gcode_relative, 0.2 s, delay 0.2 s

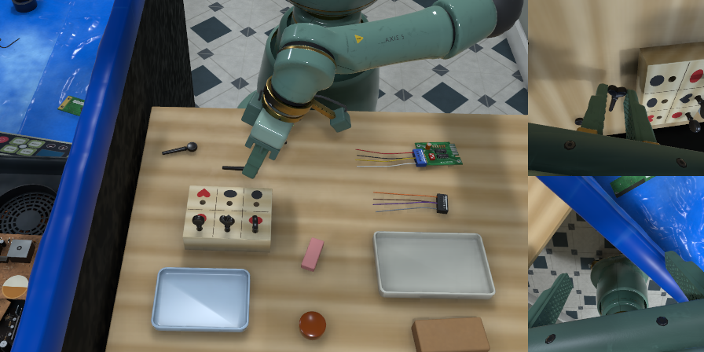R 520 -78 204, 0 0 -100, 0 -100 0, 110. L 652 231 51, 25 -22 -94, 94 29 18, 21. Camera 1094 542 721, -51 -34 -79, -57 82 2

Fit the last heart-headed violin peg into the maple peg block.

T2 G91 G1 X9.6 Y-4.3 Z10.9 A10.6 B-1.2 C-8.6 S0.0
